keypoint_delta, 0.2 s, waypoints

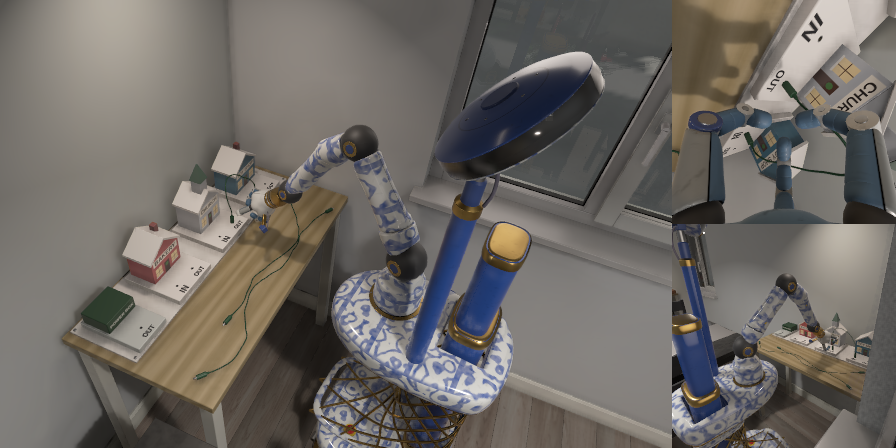R -200 1176 1284, -60 71 38, -70 -69 18, 30, tips 0 -23 133, 20 11 132, -20 11 132. Base. Camera 1277, 6 68 73, 100 -9 0

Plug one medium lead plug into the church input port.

R511489509515509499500510487t500500500i500500500m500500500 B500500500
